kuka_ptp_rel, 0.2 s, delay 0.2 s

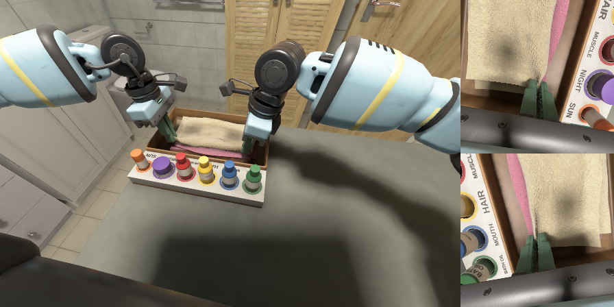R joints 128 12 -88 84 97 -81 163, 534 36 47, 0 21 -98, 100 0 0, 5. L joints 130 52 -91 100 -78 84 -42, 535 244 47, 0 -20 -98, -100 0 0, 5. Torso joints 296. Base. Head 11 49. Camera 224 15 374, 65 13 -75, 20 -98 0

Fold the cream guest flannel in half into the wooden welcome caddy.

R: PTP_REL {A1 0.01, A2 0.01, A3 0.00, A4 0.05, A5 -0.01, A6 0.00, A7 0.04}
R: GRIP(6.8)
L: PTP_REL {A1 0.01, A2 0.03, A3 0.01, A4 0.05, A5 0.00, A6 0.00, A7 0.02}
L: GRIP(0.0)
